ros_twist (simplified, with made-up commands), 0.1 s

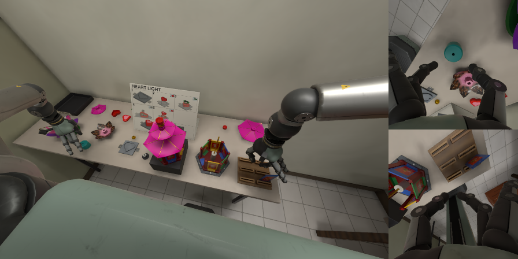R 389 -191 986, -5 -8 -100, -41 -91 9, 15, tips 0 -17 145, 23 98 134, 0 15 146, -23 102 129. L 371 753 866, -2 -2 -100, 79 61 -3, 62, tips 0 41 145, 23 -103 129, 0 -39 147, -23 -103 129. Base. Head 13 53. Camera 126 18 1498, 58 13 -81, 22 -98 0

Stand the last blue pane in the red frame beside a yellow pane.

right_twist: {linear: {x: 0.000, y: -0.144, z: -0.077}, angular: {x: 0.01, y: 0.00, z: -1.72}}
right_gripper: {position: 0.015}
right_thumb: {thumb_x: 0.000, thumb_y: 0.000, thumb_z: 0.000}
right_index: {index_x: 0.000, index_y: 0.000, index_z: 0.000}
right_middle: {middle_x: 0.000, middle_y: 0.000, middle_z: 0.000}
right_ring: {ring_x: 0.000, ring_y: 0.000, ring_z: 0.000}
left_twist: {linear: {x: 0.000, y: 0.000, z: 0.000}, angular: {x: 0.00, y: 0.00, z: 0.00}}
left_gripper: {position: 0.062}
left_thumb: {thumb_x: 0.000, thumb_y: 0.000, thumb_z: 0.000}
left_index: {index_x: 0.000, index_y: 0.000, index_z: 0.000}
left_middle: {middle_x: 0.000, middle_y: 0.000, middle_z: 0.000}
left_ring: {ring_x: 0.000, ring_y: 0.000, ring_z: 0.000}
cmd_vel: {linear: {x: 0.000, y: 0.000}, angular: {z: 0.00}}
head: {pan: 0.00, tilt: 0.00}
